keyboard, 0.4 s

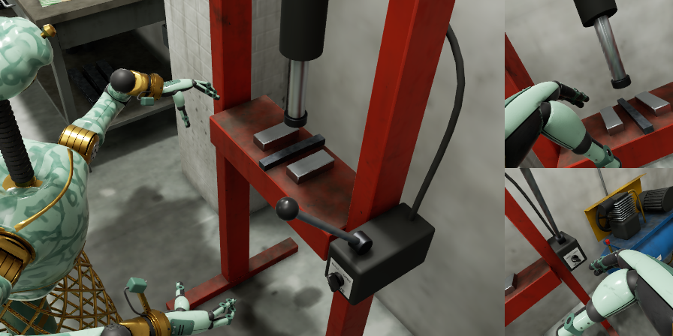R -76 846 575, 18 39 90, 95 17 -26, 81, tips 13 -10 103, 18 89 104, 3 90 105. L -115 818 1087, 57 81 -13, -69 38 -62, 81, tips 13 10 103, 18 -89 104, 3 -89 105. Camera 981, 1 68 73, 100 -1 0

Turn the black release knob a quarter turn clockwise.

R> f37 L> f37
